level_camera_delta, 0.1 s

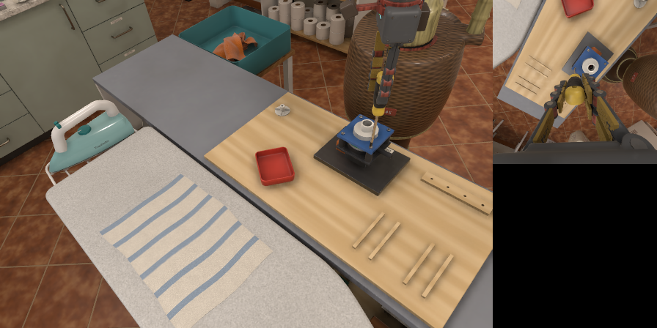R 219 455 574, 0 100 0, 12 0 99, 31. Camera 747, -9 75 66, 99 12 0

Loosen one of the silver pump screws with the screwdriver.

R500500502500563500491
